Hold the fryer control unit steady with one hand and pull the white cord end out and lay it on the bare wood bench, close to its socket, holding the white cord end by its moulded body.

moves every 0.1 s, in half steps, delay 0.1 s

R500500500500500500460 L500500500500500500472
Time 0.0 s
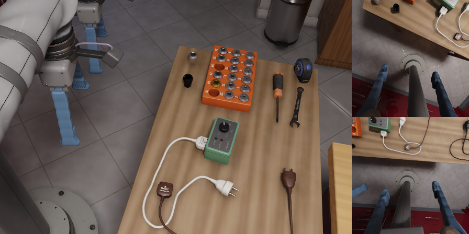C552 R454639361500600500502500400124e432587281 L454659427500600500503500400124e441609508

R509506504500502500460 L511504500500496500500
R523518508499504497460 L530508501497488501500
R541534516500506496460 L557516500495478502500
R558548522498508495460 L581522500493470501500
R573560529499510493468 L604528499490462502500
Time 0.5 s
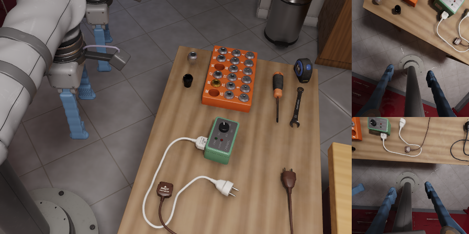C552 R461644363502600499499499400073e435589284 L463661427499600497515497401096e441611508

R585570534499512493500 L617532498490458502500
R591576537500514491500 L626536498490456502500
R593578538500514491500 L631538498491456500500
R594578540500514489500 L631540498489456500500e524538467
R594578540500512489500 L631540496489456500500e526540461
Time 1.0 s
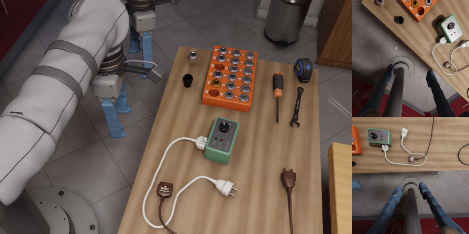C552 R479659371506600498489499401052e443596293 L489668426498599490544492411096e445616503

R593578542500512489500 L630540495489456500500e527540455
R591578541498512490500 L630540493489456500500
R590578543498514490500 L629542491489456500500
R589578545498514490500 L630544489489456500500
R589578547500514489500 L630546484489454500500
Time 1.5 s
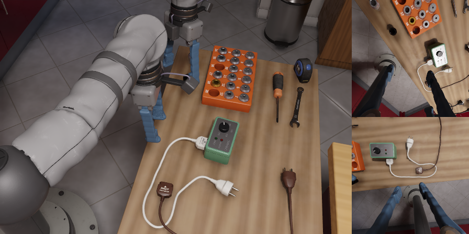C552 R496673378511599496481498402052e450605307 L512676425500599483567487427096e451623492

R587578550500512489500 L627548481489454500500
R585580554500512489500 L624552473489454500500
R584580558499512488500e518564592 L620558467491456500500
R576576556500512489500 L605562457491458500500
R565570556500512489500 L583562448492458499500
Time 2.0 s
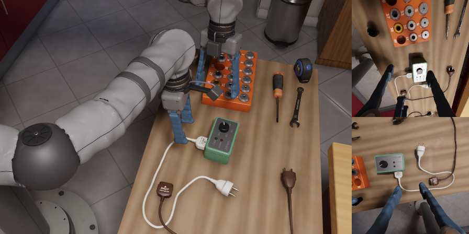C552 R514691390516598494472499404052e455616325 L539688419504597476588485454096e458627469

R551556552500510491500 L555556446492464499500
R537544545499508493500 L529546450495470498500
R524528530501506494500 L512530464496480498500
R512514517 L504516477
L500506489499494497500
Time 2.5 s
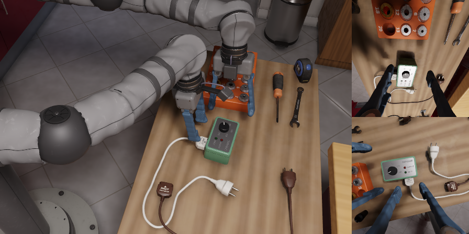C552 R521698397520598493467500406052e455623337 L544695411509596474594484470096e459631455

L502502496
hold
hold
R501518498 L498518495
R503538497 L494540493
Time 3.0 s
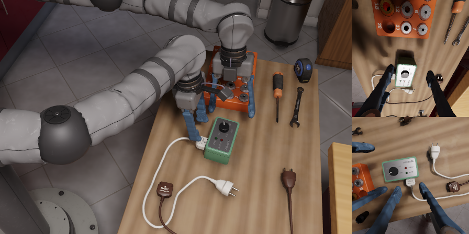C552 R521698397520598493467500406052e455623337 L544696410510596474594483471096e459632456

R504560495 L492564488
R507570494 L493576486
R509566495 L492572488
R506552496 L495556491
R504532500 L498534495
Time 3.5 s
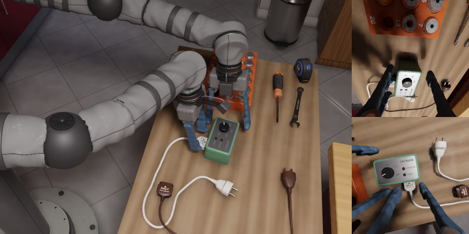C552 R522711396520598493467500406052e454631339 L542709408509596474594483471096e458638454

hold
L501506498
R500502500500500500460 L500502500500500500460
R500500500500500500460 L500502500500500500460
R500500500500500500460 L500500500500500500460
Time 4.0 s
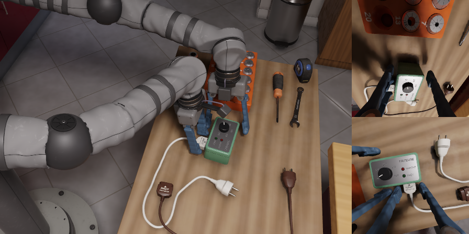C552 R522713396520598493467500406050e454632340 L542711408510596474594483471096e458639453

R500500500500500500460
R500500500500500500466 L500500500500500500460
L500500500500500500490
L500500500500500500490
L500500500500500500490
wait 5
R492500503
R484500506
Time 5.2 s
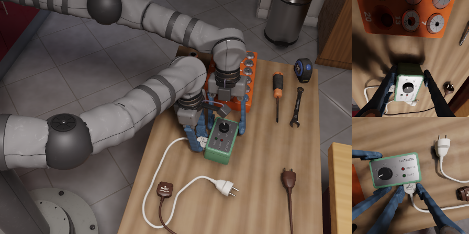C552 R522713396520598493467500406033e454632340 L542711408510596474594483471075e458639453

R469500510
R461500513
R469500510
hold
hold
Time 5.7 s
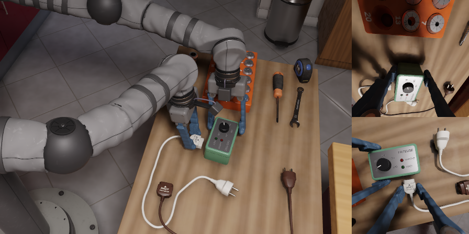C552 R517713398521598493467500406033e454631337 L542711408510596474594483471075e458639453

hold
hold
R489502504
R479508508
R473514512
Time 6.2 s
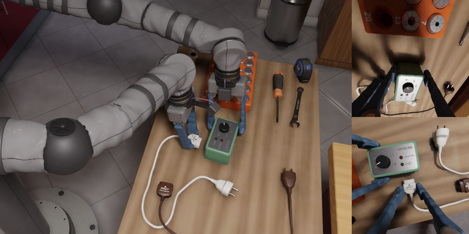C552 R515713399520598493467500406033e454631337 L542711408510596474594483471075e458639453

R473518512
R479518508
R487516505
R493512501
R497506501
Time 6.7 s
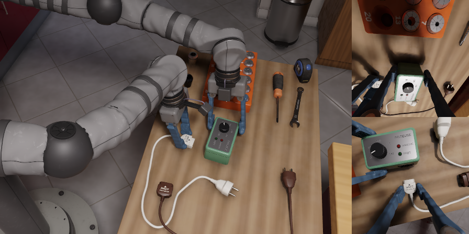C552 R511716400520598493467500406033e454633336 L542711408509596474594483471075e458639453

hold
hold
R499502502500500500518 L500500500500500500521
hold
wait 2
R500500500
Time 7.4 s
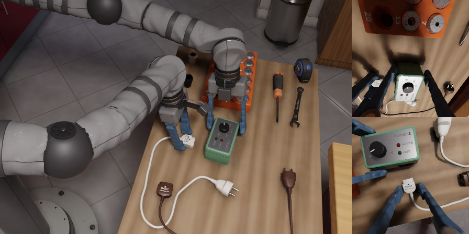C552 R511716400521598493467500406051e454633336 L542711408509596474594483471096e458639453

hold
R497486501 L501486503
R495464502e503484493 L501462507
R489428504e506462487 L503428512
R482394505e506438483 L503394517
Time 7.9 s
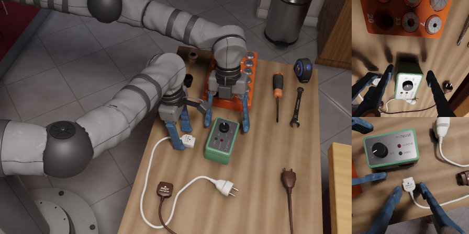C552 R510710401521598493467500406051e455630335 L543704409510596474594483471097e458637455

R480372504e505420485 L504372520
R480366506e503414488 L504364521
R482390505e501430494 L503388519
R488430503499500502500 L501430512
hold
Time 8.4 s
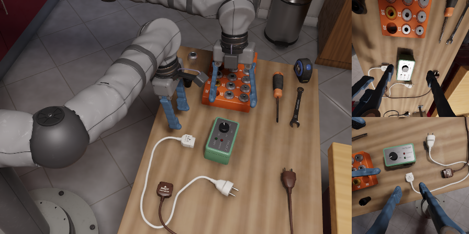C552 R507689402521598493467501406051e455616332 L543683412510596474594482471097e460625460

hold
hold
hold
hold
hold
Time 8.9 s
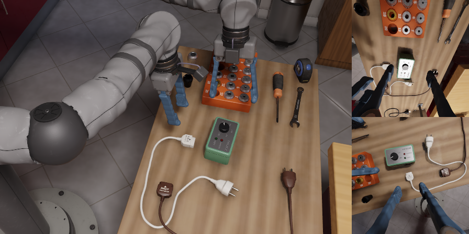C552 R506687402521598493467500406051e455615332 L543682412509596474594483471097e460624460

hold
hold
hold
hold
hold
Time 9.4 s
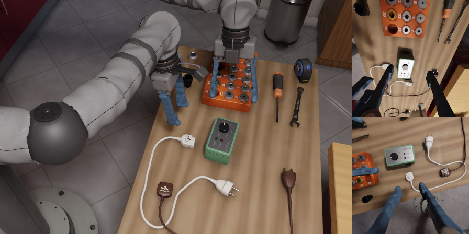C552 R506687402521598493467500406051e455615332 L543682412509596474594483471097e460624460

done
